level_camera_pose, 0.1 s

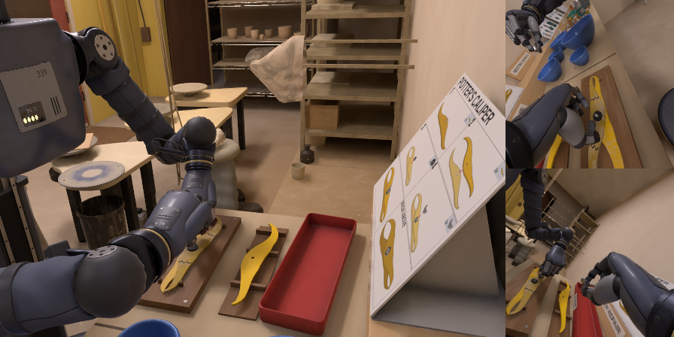R -106 349 562, 23 72 66, 23 -70 68, 2, tips 16 34 124, 16 59 125, 7 45 62, -10 43 56, -22 42 50. L -146 486 763, -1 100 -5, 1 6 100, 16, tips 17 -25 106, 17 -68 108, 6 -43 74, -10 -40 66, -21 -39 60. Camera 1340, -2 40 91, 100 4 0
R474587391523572566523430568002t500500500i500500500m500500500r500500500l500500500 L463622441499600495501506600016t500500500i500500500m500500500r500500500l500500500

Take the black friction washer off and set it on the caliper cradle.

R474587391523572566524430568000t501510497i501489496r500499500l501500500 L463623439500600499500501600017t500501500i500499500m500500501
